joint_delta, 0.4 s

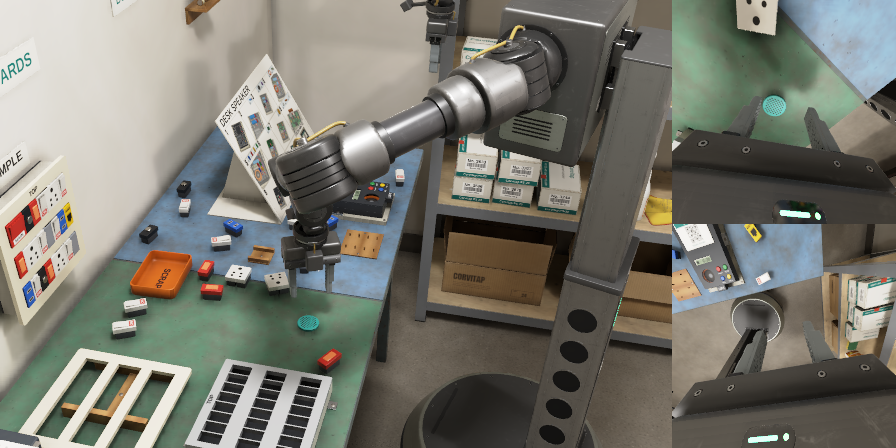R joints 118 39 -115 135 -70 10 -12, 400 -254 325, 0 0 -100, 27 -96 0, 52. L joints 70 60 -105 112 -62 -21 89, 381 398 76, 0 0 -100, -75 -66 0, 62. Torso joints 883. Base. Camera -215 1427 1045, 38 -73 -56, -88 -47 2

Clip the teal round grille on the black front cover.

R500500500500500500500500 L466533500470543500475500 B500500500
